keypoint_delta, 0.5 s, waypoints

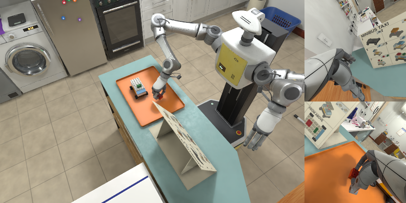R 2 1047 841, -2 100 -1, -72 -2 -69, 16, tips 16 28 122, 18 72 124, 7 47 80, -11 44 71. L 409 799 411, 0 100 0, 60 0 80, 104, tips 9 10 133, 25 -112 135, 6 -113 135, -11 -113 131. Base. Camera 1089, -4 79 61, 100 5 0

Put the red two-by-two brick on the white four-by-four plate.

R446405534491500489511501514t503529489i505472486m500500494r500500494 L501500500499500500499499500 B500500500
